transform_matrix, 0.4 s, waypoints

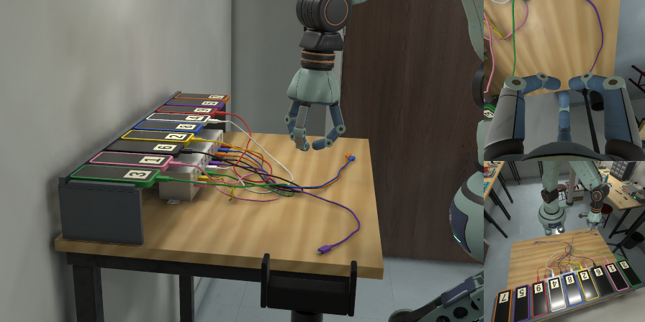R 367 233 155, 7 4 -100, -69 72 -2, 15, tips 0 -15 133, 14 8 133, -13 8 133. Base. Camera 321 1302 474, 15 -94 -31, -99 -16 1
matrix: -0.721 -0.690 0.067 0.367 -0.689 0.724 0.036 0.233 -0.073 -0.020 -0.997 0.155; gripper: 0.015; thumb: 0.000 -0.015 0.133; index: 0.014 0.008 0.133; middle: -0.013 0.008 0.133
base: 0.000 0.000 0.000

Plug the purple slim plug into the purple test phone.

matrix: -0.633 -0.773 0.036 0.314 -0.772 0.634 0.038 0.327 -0.053 -0.004 -0.999 0.084; index: 0.015 0.008 0.133; middle: -0.014 0.007 0.133
